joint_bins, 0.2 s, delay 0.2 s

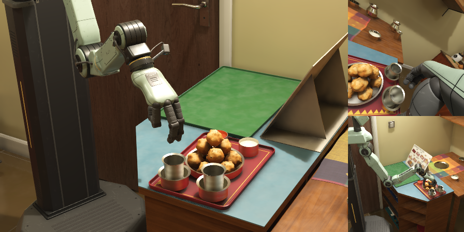R joints 8 22 104 1 -88 -2, 686 -62 156, 1 0 -100, 99 -11 1, 78, tips 19 7 149, 30 104 150, 8 104 150, -13 48 78. Torso joints 648. Camera 1797 -844 861, -72 53 -44, 60 80 -3

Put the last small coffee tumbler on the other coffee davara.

129 123 146 128 115 128 171 128 128 128 128 128 128 128 128 128 128 128 128 128
